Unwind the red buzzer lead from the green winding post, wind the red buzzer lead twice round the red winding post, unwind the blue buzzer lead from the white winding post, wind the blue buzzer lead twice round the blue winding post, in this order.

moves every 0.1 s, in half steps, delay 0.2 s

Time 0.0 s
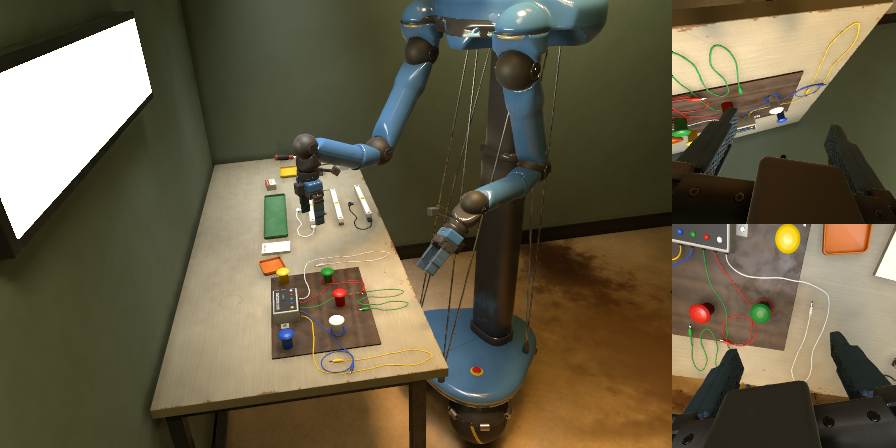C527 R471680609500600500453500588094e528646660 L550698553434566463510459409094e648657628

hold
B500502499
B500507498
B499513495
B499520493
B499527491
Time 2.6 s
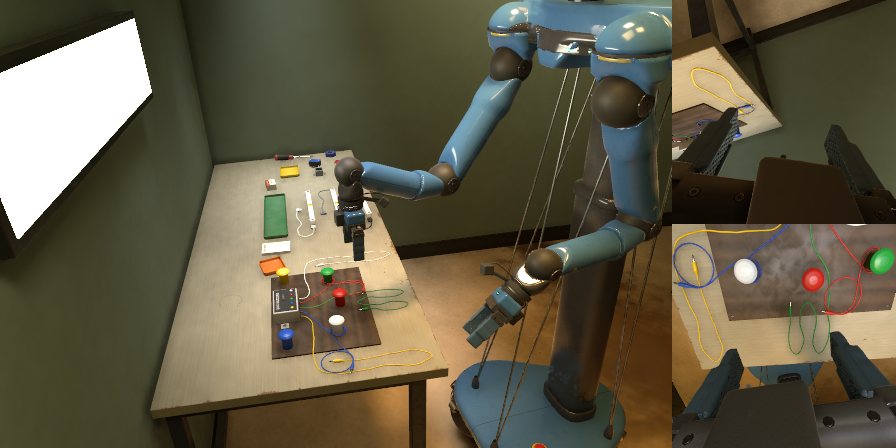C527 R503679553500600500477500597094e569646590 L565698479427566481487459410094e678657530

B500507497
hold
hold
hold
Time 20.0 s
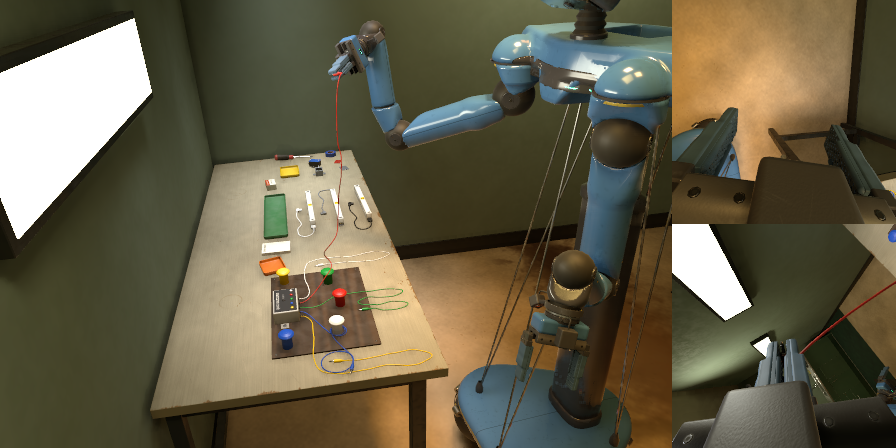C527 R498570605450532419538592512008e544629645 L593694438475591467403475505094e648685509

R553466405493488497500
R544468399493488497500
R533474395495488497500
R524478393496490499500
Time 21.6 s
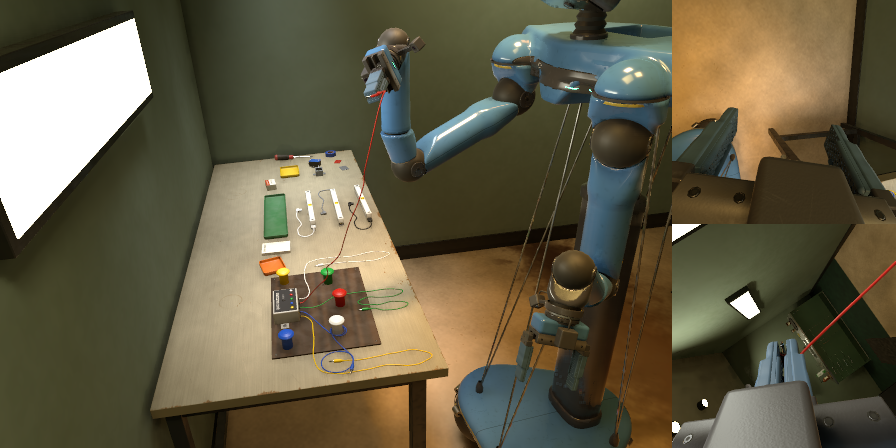C527 R518567518471531409540590518008e544628576 L593694438475591467403475505094e648685509

R500500502
R500500502
hold
hold
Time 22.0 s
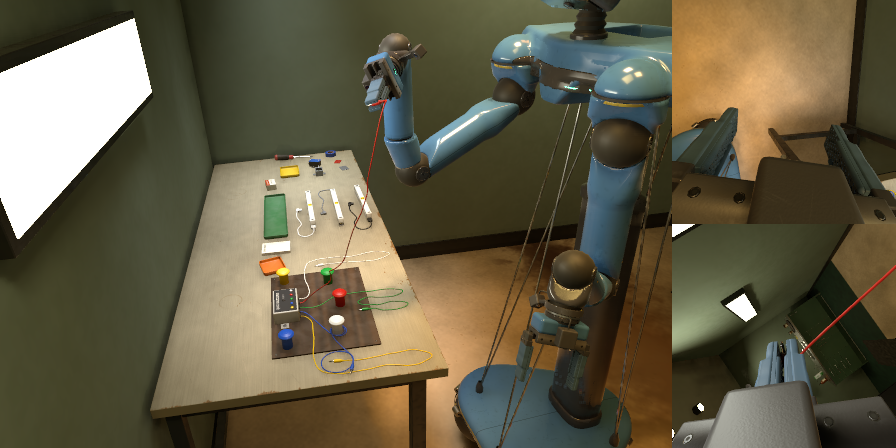C527 R518569515471532410540590519008e546630574 L593694438475591467403475505094e648685509

hold
hold
hold
hold
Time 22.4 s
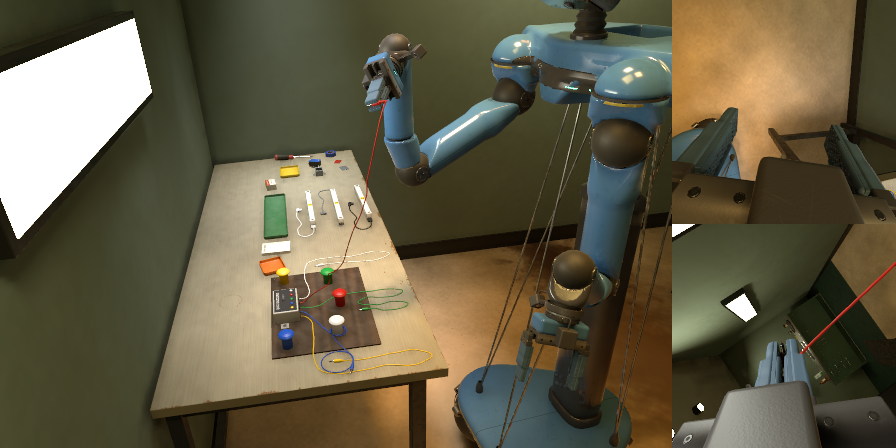C527 R518570515471532410540590519008e546630574 L593694438475591467403475505094e648685509

hold
R503520487504500499500
R507546474506500499500
R513574467509502496500
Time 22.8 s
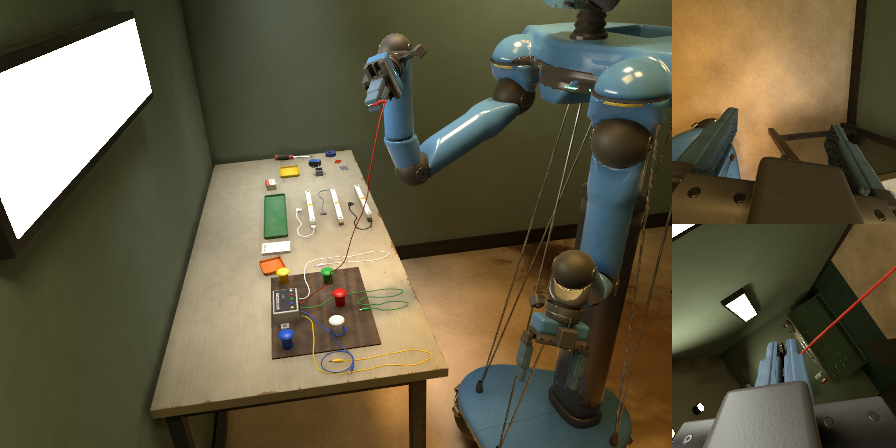C527 R518569516471532410540590519008e546630574 L593694438475591467403475505094e648685509

R518592470511502496500
R520604479511502496500
R523608493511502494500
R524608507513504493500
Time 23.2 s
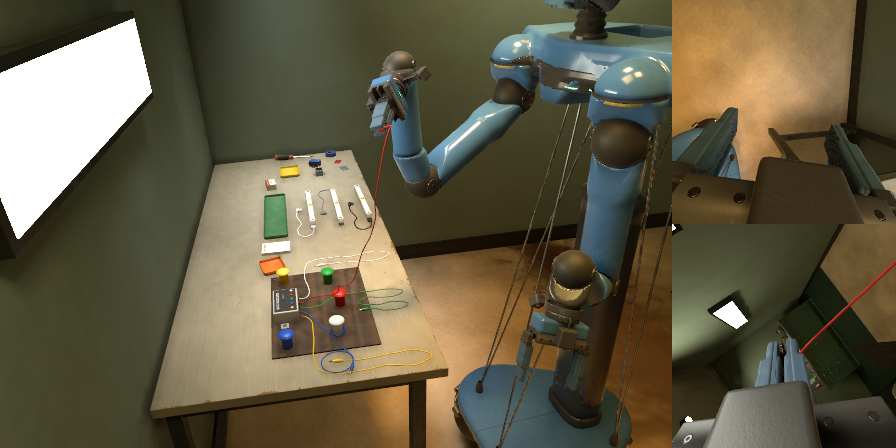C527 R520585509471539412543587524008e553640570 L593694438475591467403475505094e648685509

R524608515513504493500
R524606526511504494500
R524604534510504492500
R522600544512506491500
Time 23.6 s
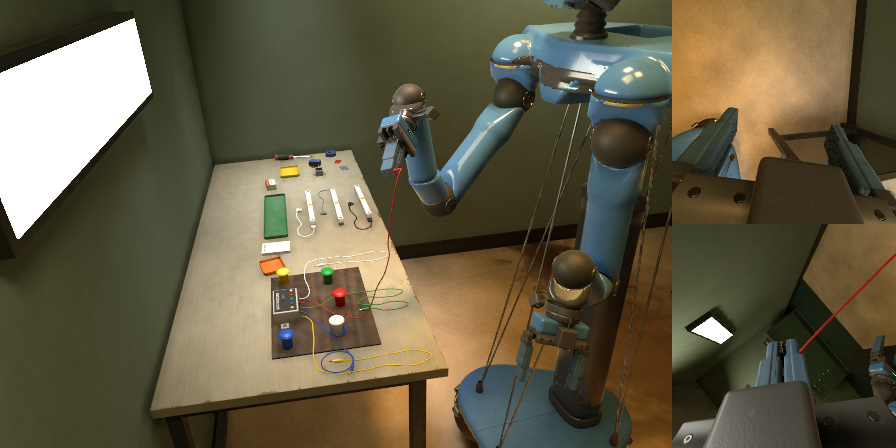C527 R525609510471547417548582530008e565656574 L593694438475591467403475505094e648685509

R522596555510506492500
R520590563508506490500
R517584572508506490500
R517578578508506490500
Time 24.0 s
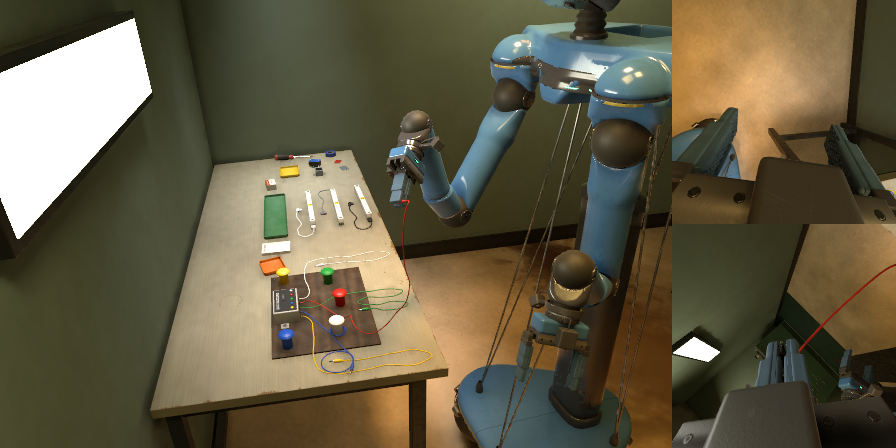C527 R530631519470555422554577534008e578670584 L593694438475591467403475505094e648685509

R514572583506506489500
R510568586503508487500
R507566589503510487500
R505564591503512487500
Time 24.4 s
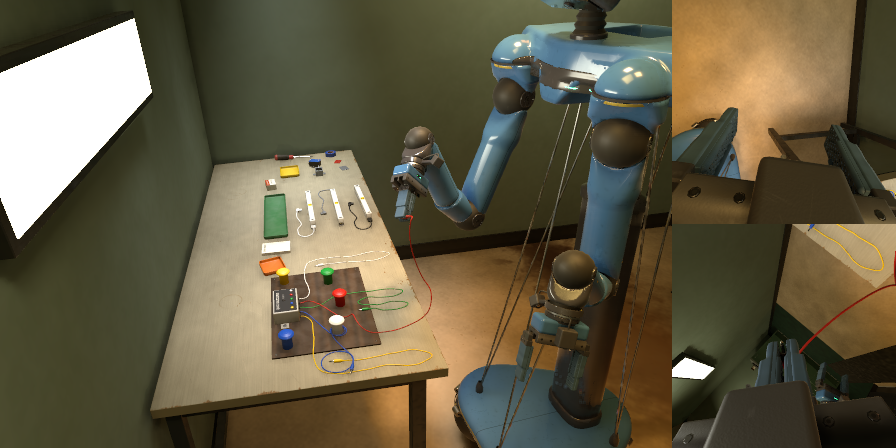C527 R534649536472561426562571535008e592679597 L593694438475591467403475505094e648685509

R503564591505516487500
R503566591507522484500
R501566592508526480500
R499568590508530480500
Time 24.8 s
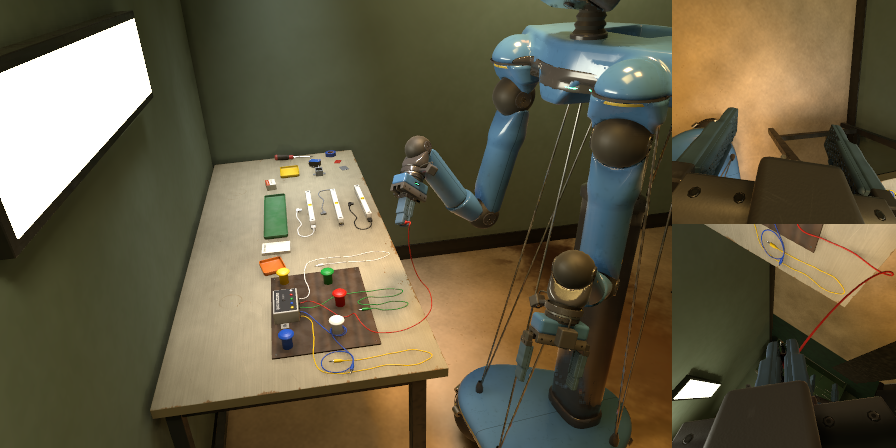C527 R536663556471566430571563530008e606684608 L593694438475591467403475505094e648685509

R496574589510536478500
R494578587511540477500
R490580586511542475500
R480584580511548473500
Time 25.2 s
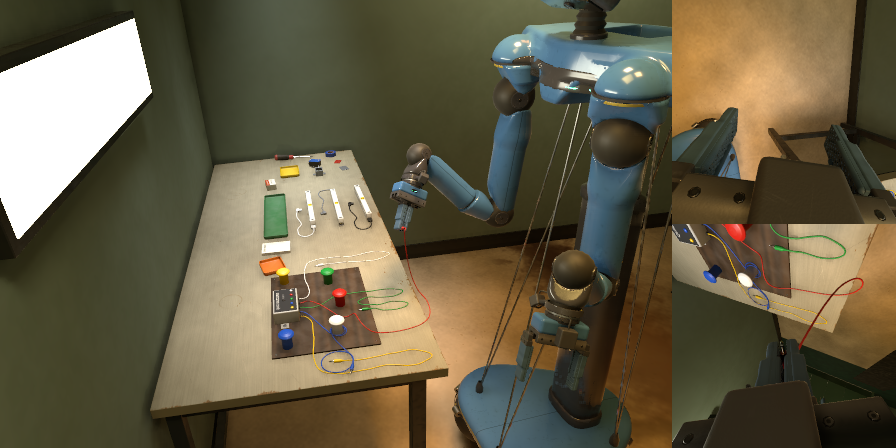C527 R536679576467573441586550515008e618685611 L593694438475591467403475505094e648685509

R470586570512550471500
R456588552510552471500
R442586533511556473500
R432576506510556478500
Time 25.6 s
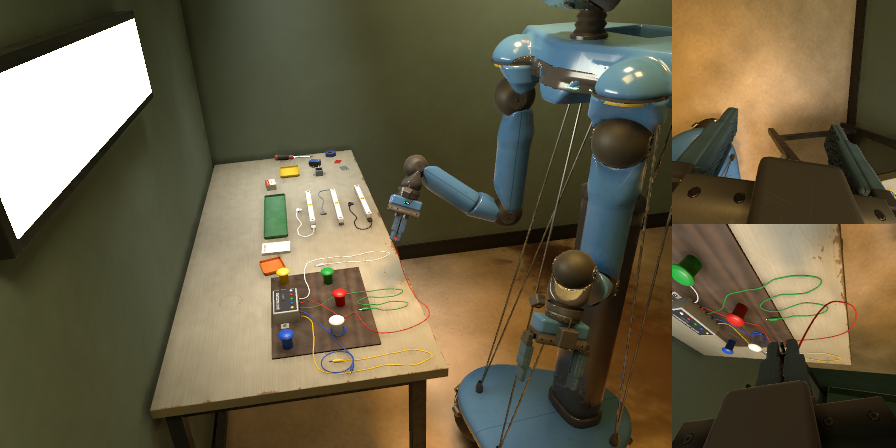C527 R533697593466584458594531486008e622685611 L593694438475591467403475505094e648685509

R427562485506554482500
R426552471505552485500
R429544462503550487500
R430538458502548489500
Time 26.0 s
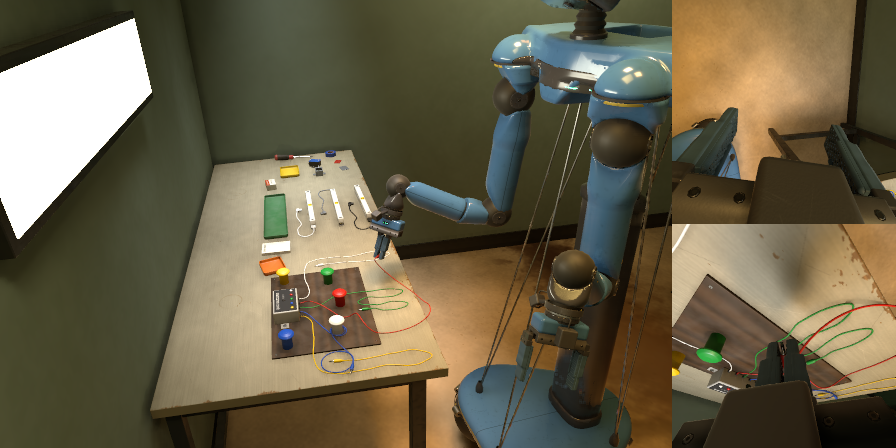C527 R519714596469592476585515450008e613685611 L593694438475591467403475505094e648685509

R432532457500544492500
R428526468501532496500
R424520479502518498500
R423512484
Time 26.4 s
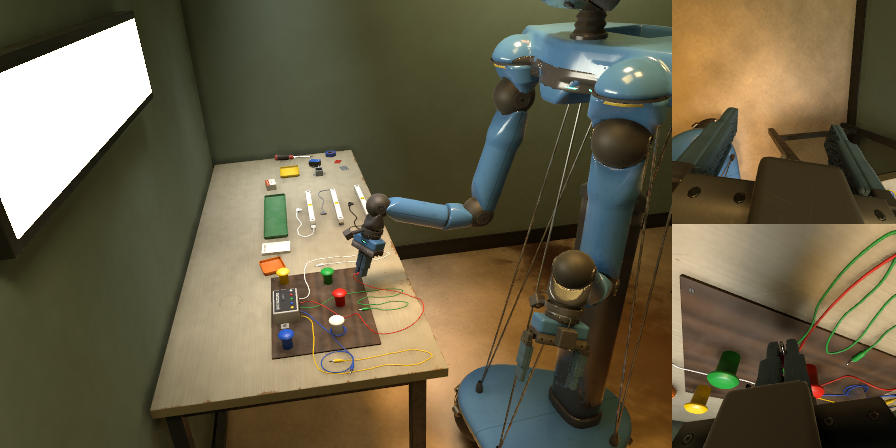C527 R504724589472595488563509423008e598682607 L593694438475591467403475505094e648685509

R423506484
R426502477
R431498466498498502500
R442496449
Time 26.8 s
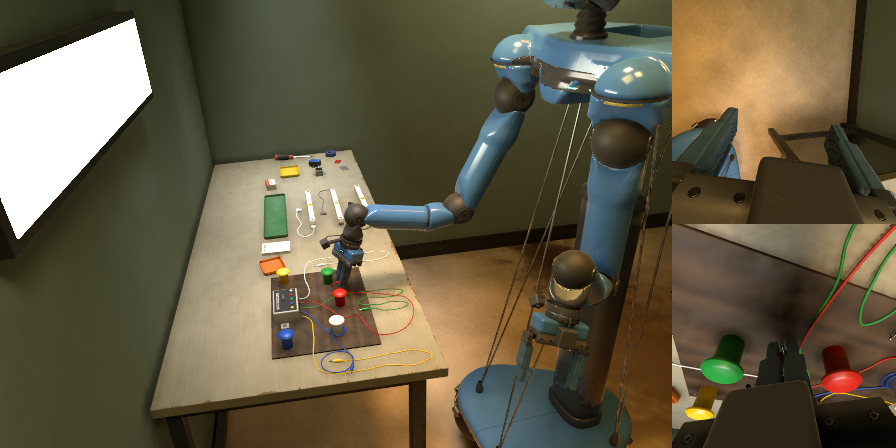C527 R488728585473596491557508418008e583676604 L593694438475591467403475505094e648685509

R454494438498498500500
R472496428500494500500
R490498424500492502500
R511500426500492502500
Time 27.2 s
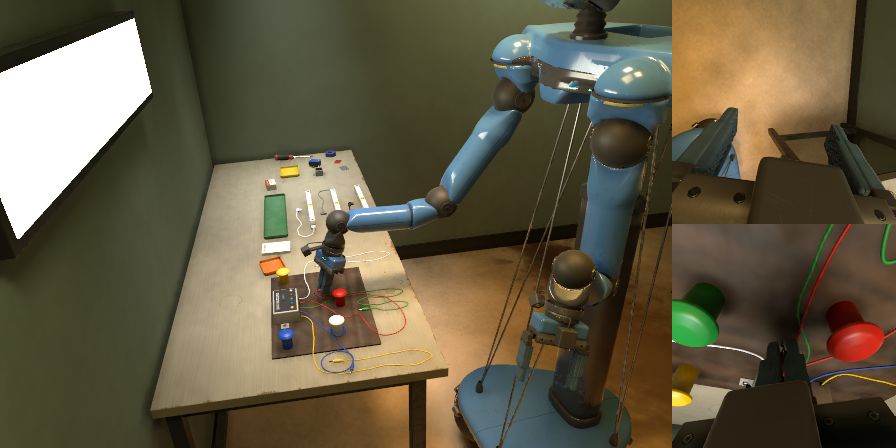C527 R475728576472596489558508419008e569668599 L593694438475591467403475505094e648685509

R529502433500490500500
R545498443500486502500
R557492451500484502500
R563484460500484502500
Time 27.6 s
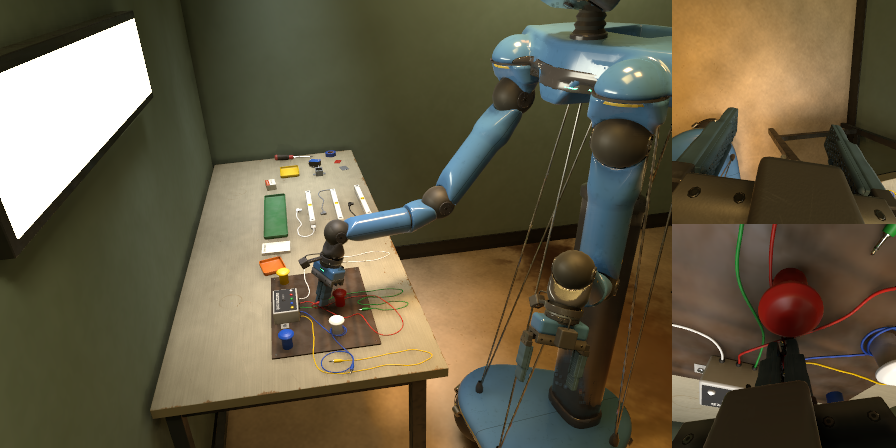C527 R476728560473596488563509423008e568665592 L593694438475591467403475505094e648685509

R564474466502484502500
R565462468502480502500
R562454464502478502500
R563446458503474503500
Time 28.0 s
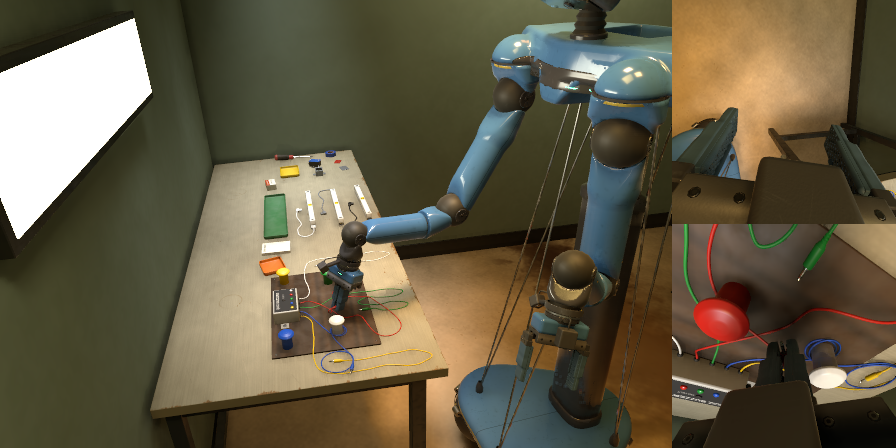C527 R489725550472595486572511431008e578672591 L593694438475591467403475505094e648685509

R565442451503472503500
R569440449503470505500
R571438448503468505500
R573436450504468507500
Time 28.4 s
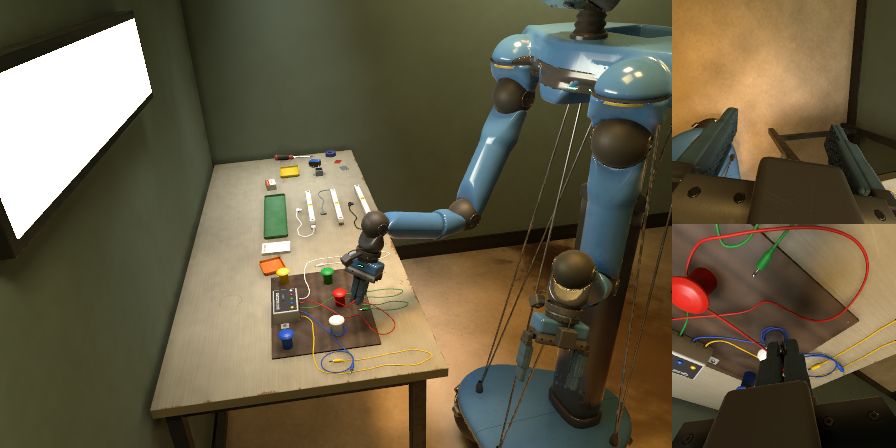C527 R503713541472595483583514446008e587676590 L593694438475591467403475505094e648685509

R574434452504466509500
R572432454502464510500
R572432452502464512500
R569430451501460514500
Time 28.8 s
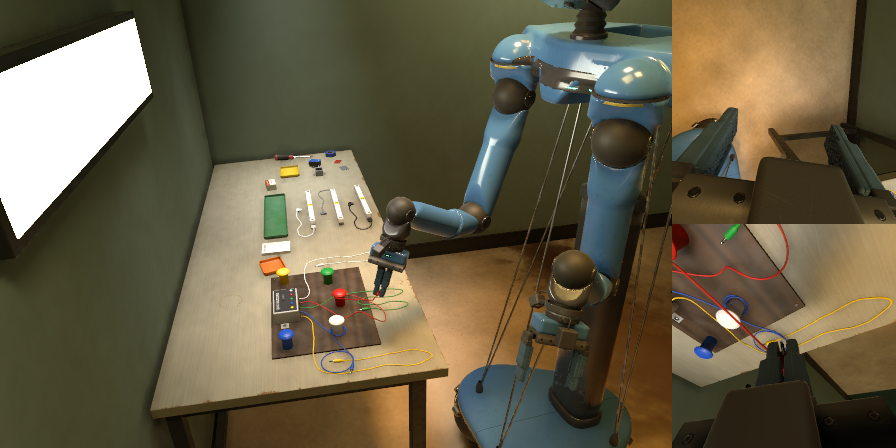C527 R519699529471593479592522469008e593678588 L593694438475591467403475505094e648685509

R566428447497458517500
R563430442496458519500
R560432438494458522500
R560434436492460520500
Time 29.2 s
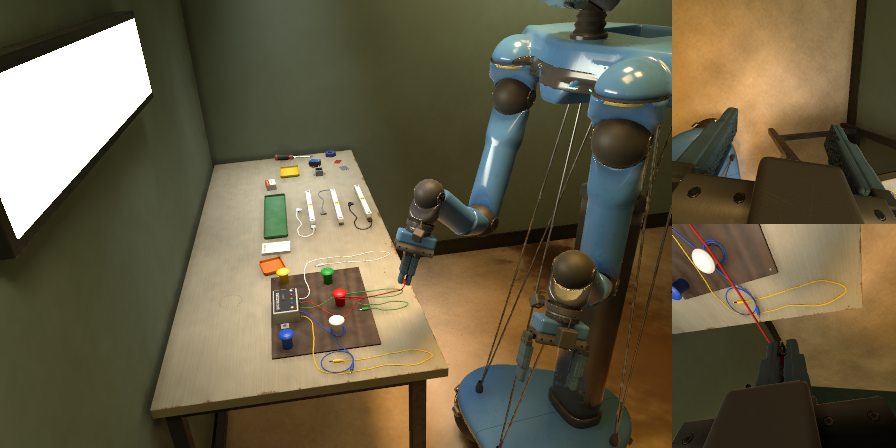C527 R534684518468590470594533497008e597678584 L593694438475591467403475505094e648685509

R560436436492464518500
R557442441493470516500
R552448448492478512500
R545454454493482508500
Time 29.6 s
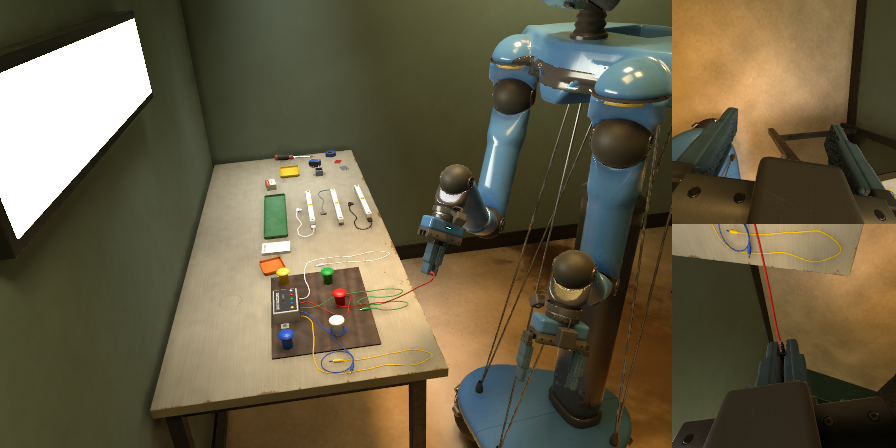C527 R548669504465583456585548522008e600676578 L593694438475591467403475505094e648685509

R541460461495486505500
R534468468497490503500
R526476476498492502500
R513486485
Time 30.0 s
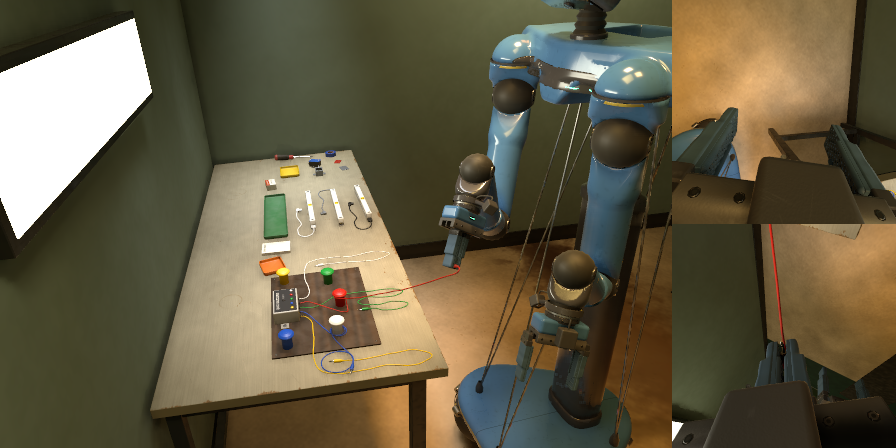C527 R558659494466578447577555532008e601674571 L593694438475591467403475505094e648685509

hold
hold
hold
hold
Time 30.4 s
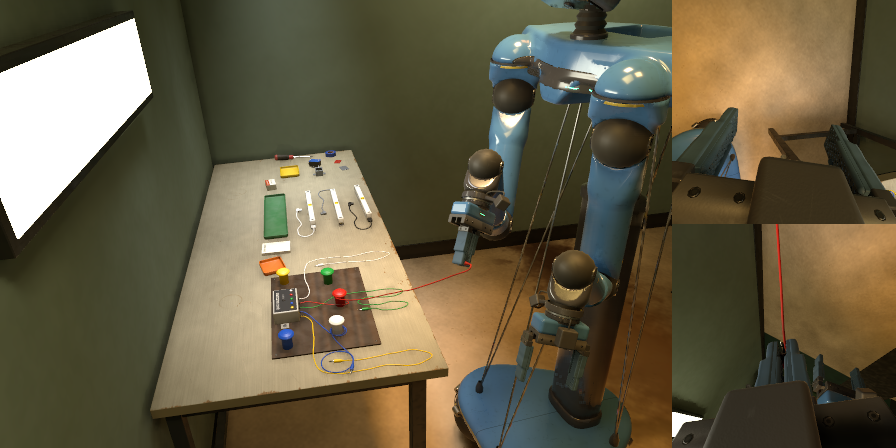C527 R561655490467578446576556534008e602672568 L593694438475591467403475505094e648685509

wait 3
R502514512500498500500
R503532522500496502500
R502540528502494502500
R503544532504492501500
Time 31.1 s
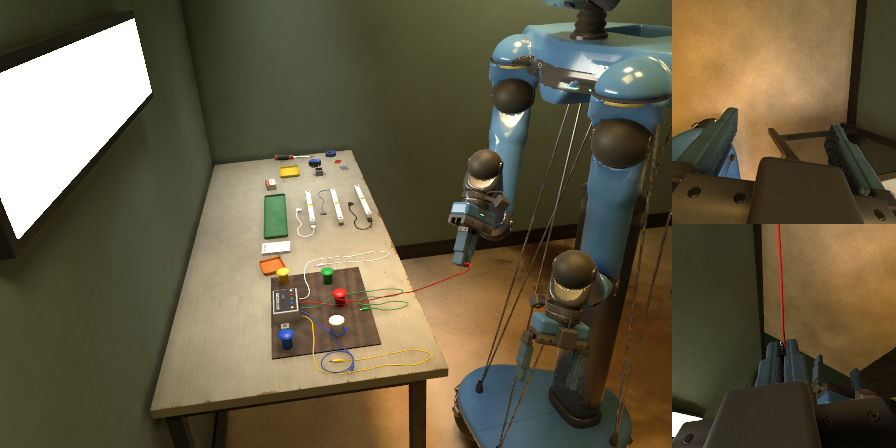C527 R561657491468578446576556535008e602673569 L593694438475591467403475505094e648685509

R503548532507492503500
R503550534509490504500
R502554538511490506500
R500556541515490505500
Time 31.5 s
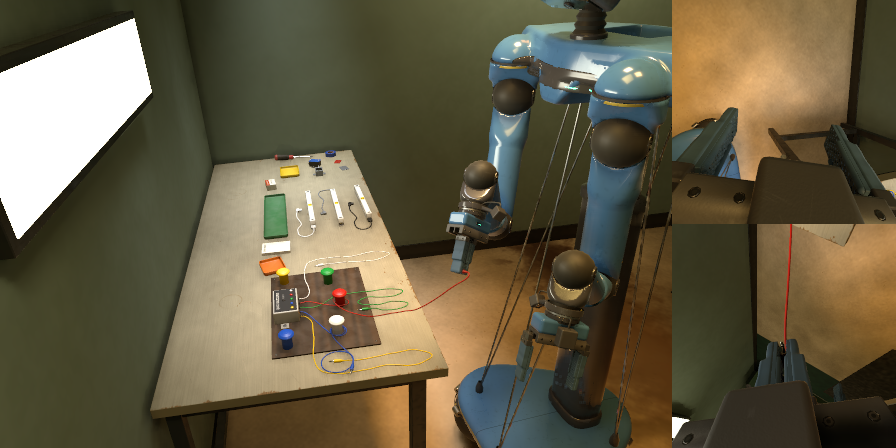C527 R562667498469579446573556540008e605678578 L593694438475591467403475505094e648685509

R497558546517488505500
R495560552518488506500
R492560559520486506500
R489560564522482508500
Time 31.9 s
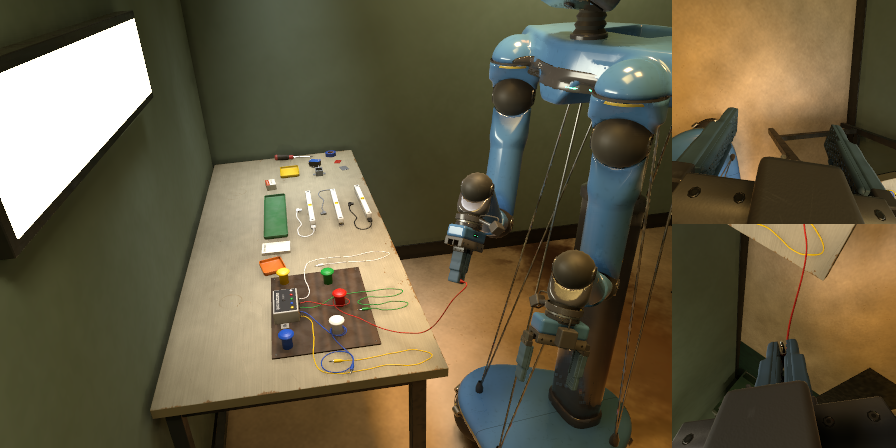C527 R562679507471583453567553552008e609682588 L593694438475591467403475505094e648685509

R482562571523476511500
R474560579521472514500
R467554585519466514500
R462550590520462516500
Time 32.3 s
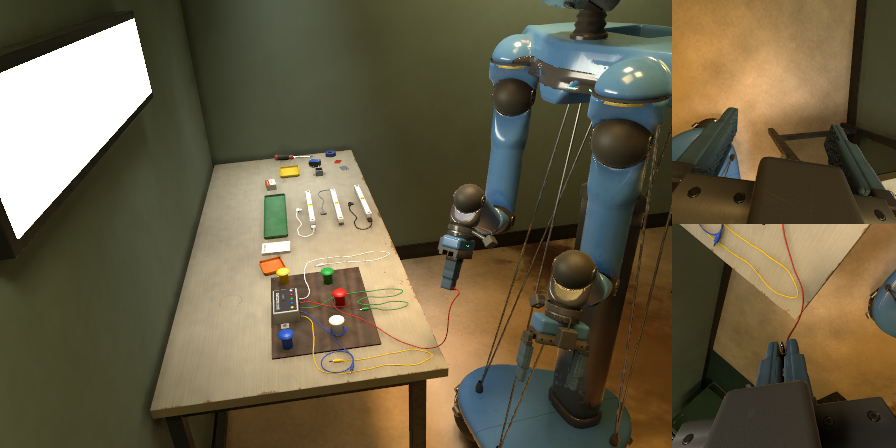C527 R560693521471588462554547569008e614684599 L593694438475591467403475505094e648685509

R458546591520458518500
R456540589523456520500
R454538590525454521500
R450536592525452521500
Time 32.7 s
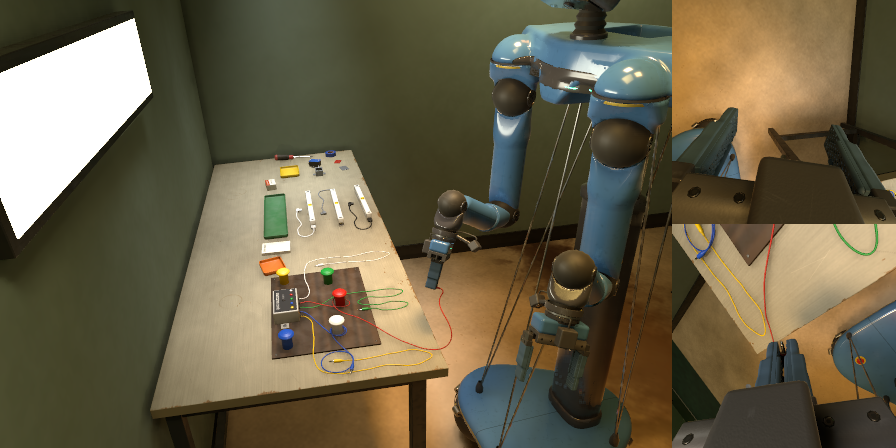C527 R552704541471590467526541588008e621685610 L593694438475591467403475505094e648685509

R448534591527452519500
R443532588528452518500
R435532581528452518500
R426532577526452517500
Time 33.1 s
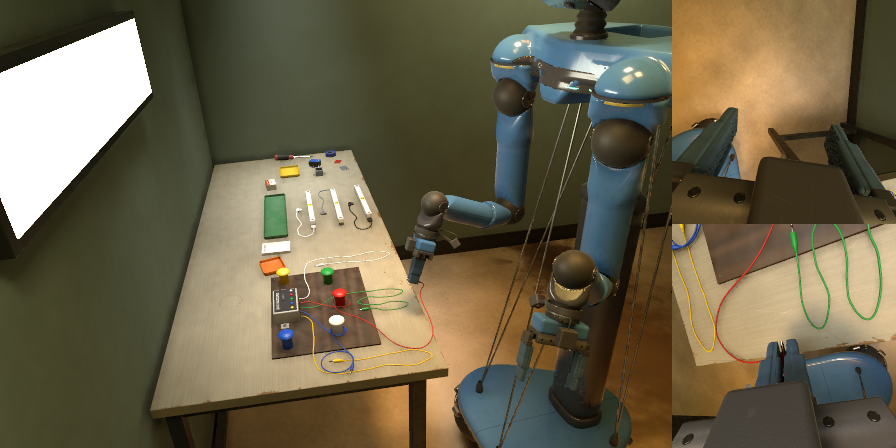C527 R541712561469591473487524596008e626685613 L593694438475591467403475505094e648685509

R418530566526450517500
R410528556526450517500
R402524541526452515500
R399520526525454513500
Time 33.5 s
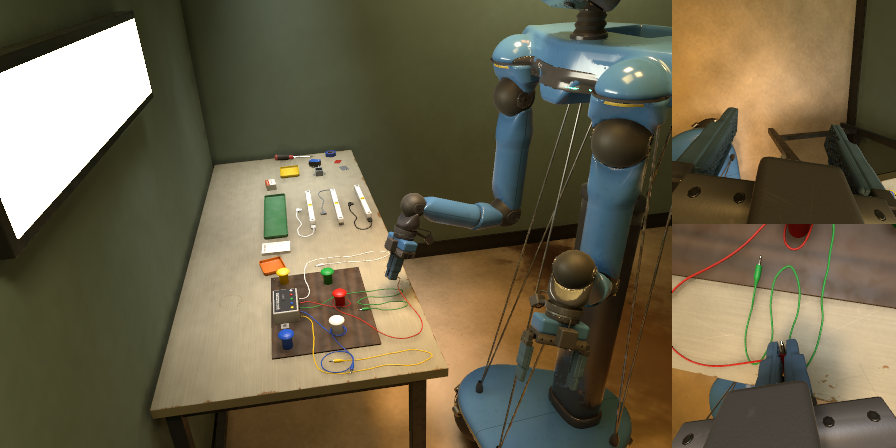C527 R526720578467592479450502587008e621685610 L593694438475591467403475505094e648685509

R400518511523456513500
R404516502521458512500
R411512494519460510500
R418510489519462510500
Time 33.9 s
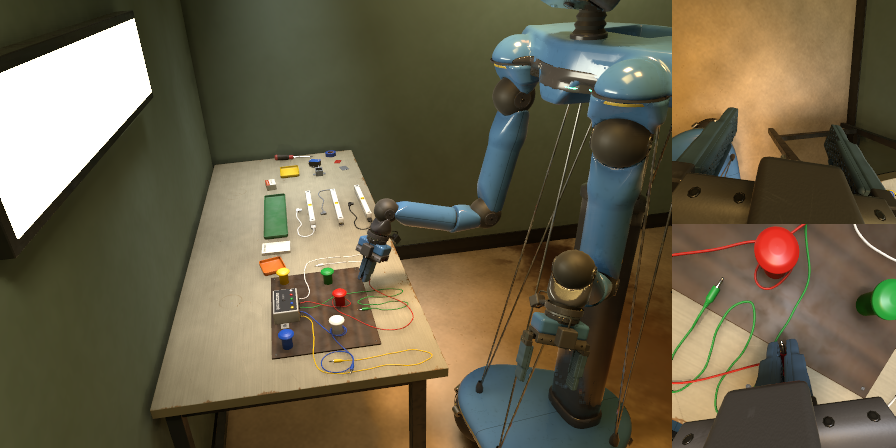C527 R505725585464592483424482563008e604684608 L593694438475591467403475505094e648685509

R423506482517464511500
R425502473516466509500
R431498462516466507500
R439494452516464507500
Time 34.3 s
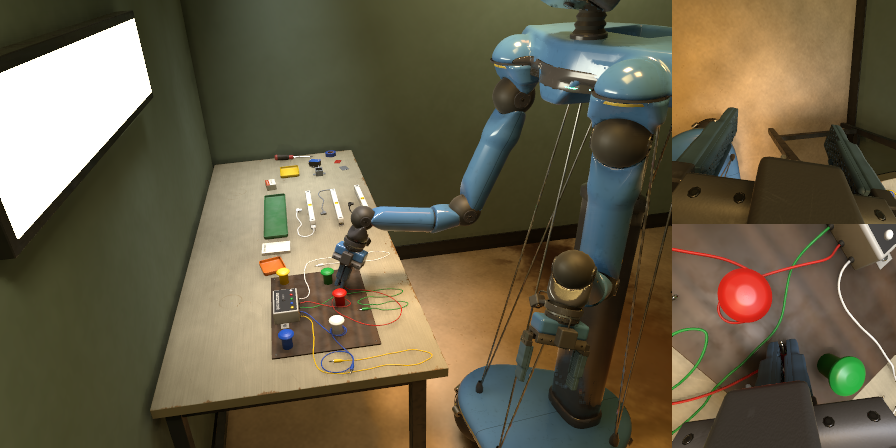C527 R487728584463592485411470535008e588679605 L593694438475591467403475505094e648685509

R455494440514466507500
R471496431514466507500
R491498426514466507500
R509496427513466505500
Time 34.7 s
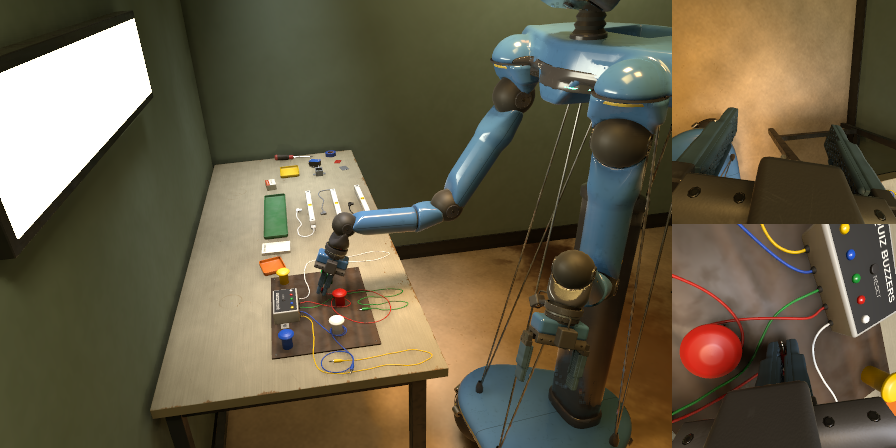C527 R474728574462592486407463507008e574671600 L593694438475591467403475505094e648685509

R531496432513464505500
R545494441514464507500
R558492455514464507500
R568488465513462505500
